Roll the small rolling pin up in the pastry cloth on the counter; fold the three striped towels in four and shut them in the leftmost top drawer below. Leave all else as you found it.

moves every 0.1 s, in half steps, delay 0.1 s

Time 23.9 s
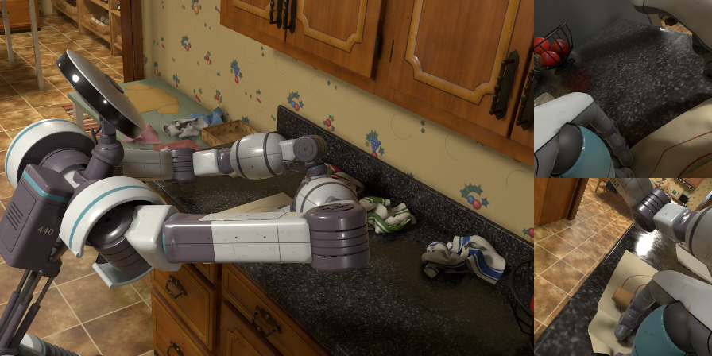C529 R521759618500600500443500582020t521538653i530578654m506580654e542663494 L558757645500600500443500582004t522452651i530430653m506426653e445738701

Ri500507501 Lt500498500m500502500
Ri500507501 Lt500500501i500499500
Lt500502501m500500501
Li500498501
Rt500500501 Li500499501m500500501
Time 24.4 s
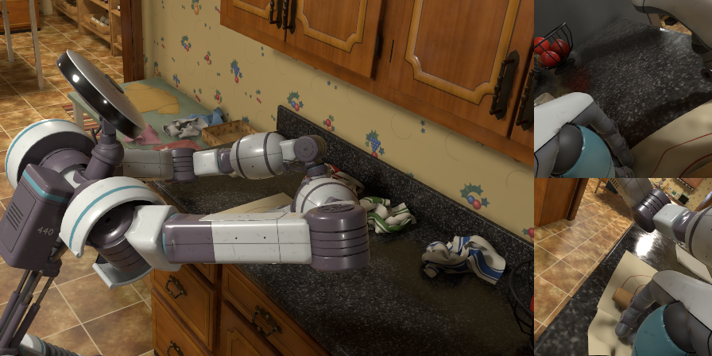C529 R521758618499600500443499582028t521534653i530582655m506581655e542663494 L558757645500600500443500582001t522451652i530430653m506428653e445738701

Ri501504501 Lt500504501
Rt501501501
R502508501t501501500i500501500
Li500498501
Rt500501499i500499500 Lt500502501
Rt500502499i500499500
Rt500504500i500498500m500498500 Lt500500501i500499500
Rt500504500i500494500m500496500 Lt501491497i500506498m500504498
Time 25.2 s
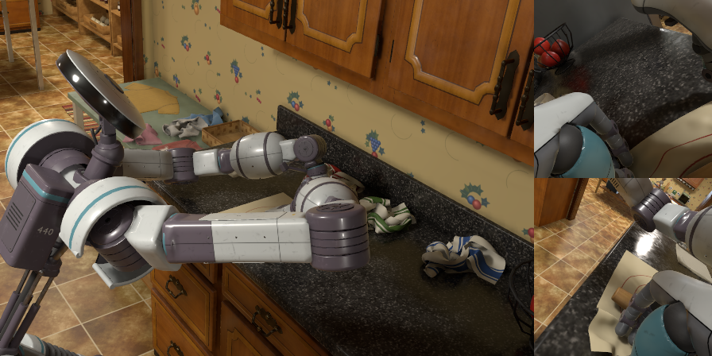C529 R521758618500600500443500582026t522535653i530583655m506581655e542663494 L558757645500600500443500582004t522453652i530430654m506428654e445738701

Rt501510498i500491498m500496499 Lt502480493i500513495m500508497
R502506501t502523493i499483495m500492497 Lt503471487i499518492m500510495
Rt502527491i499482494m500491497 L502504501t503477489m500507497
R500502500t501515495i500491497m500494498 Lt504478490i499516493m500505498
R500502500t500506498i500495499m500498500 L500506500
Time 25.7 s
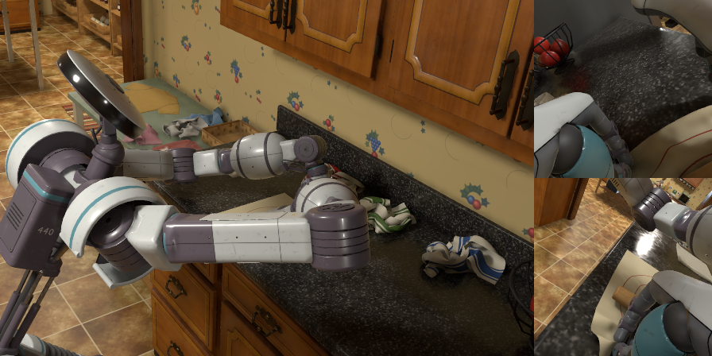C529 R521759618500600500443500582000t523551650i529570652m506572652e542663495 L558757645500600500443500582000t521445650i529434653m506436651e445738701

Rt500501500i500498500m500501501
R500504500t500498501i500499500m500502501 Lt505478490i500517493
R500506500t500497501i500500501m500502501
Rt500496502i500501501
Rt499495501i500503501m500501501
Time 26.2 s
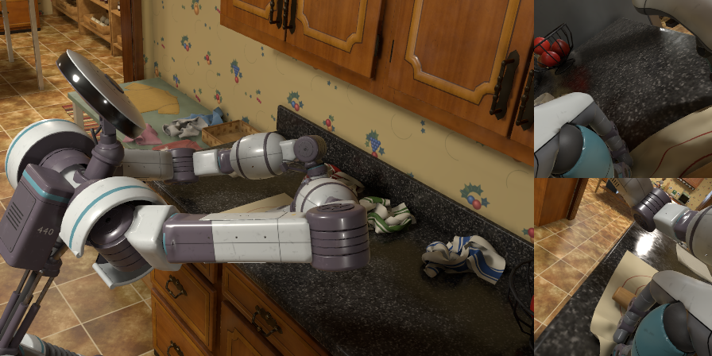C529 R521759618500600500443500582001t522549651i530569653m506572653e542663494 L558757645500600500443500582000t520445650i529434653m506437651e445738701

R503506499t499496501 L502506501t505477490m501504499
Rt499495501m500501501
Rt499495502i500504502
Rt500499502i500500502m500497501 Li500518492
hold
R503506499t500501501i500498501m500496500 Lt505476489m500505497
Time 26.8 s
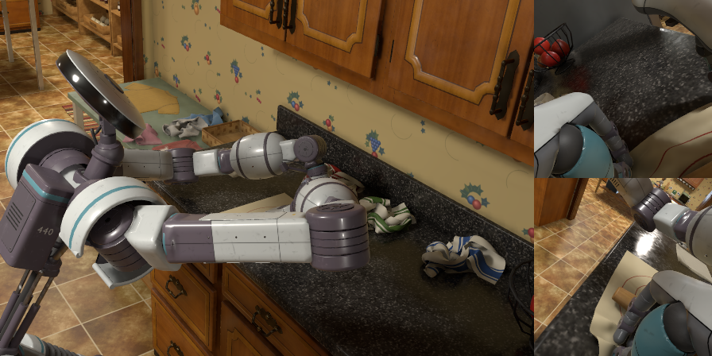C529 R521759618500600500443500582004t522547652i530570653m506572654e542663494 L558757645500600500443500582000t521445651i529434653m506437652e445738701

Rt500503501i500496500m500495500 Lt505476489
R503506499t500503500i500495500m500495500
Rt500504500i500494500m500495500 Lm500504498
Rt500505500i500494500m500495500
Ri500494499m500496500
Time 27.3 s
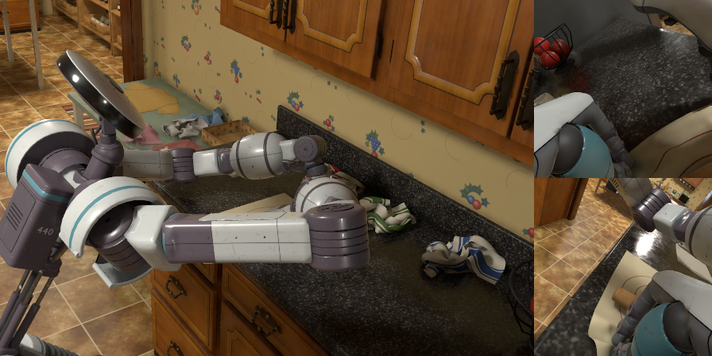C529 R521758618500600500443500582000t522549654i530566655m506565655e542663494 L558757644500600500443500582000t520445651i527434653m506437651e445738701

R502506501t500506498i500493498m500498499
Rt502519493i499486495m500494497
Rt503530487i499478491m501491495
Rt505535484i498476489m501490495
hold
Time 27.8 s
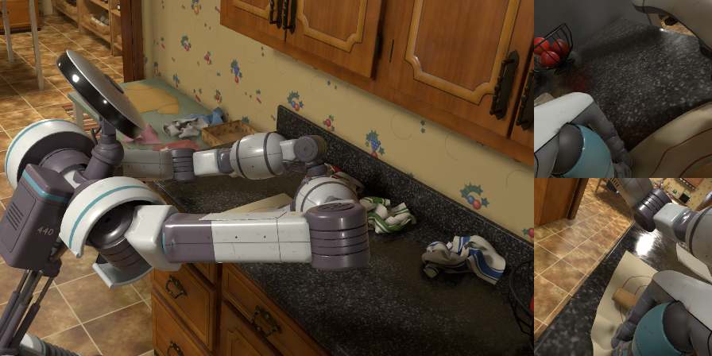C529 R521758618500600500443500582000t520551654i529562655m506559653e542663494 L558757644500600500443500582000t520445651i527434653m506437651e445738701

hold
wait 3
R500498500 L501500503
R499488502 L501492503
R498480504 L500482504
R496476505 L497476503i502519492
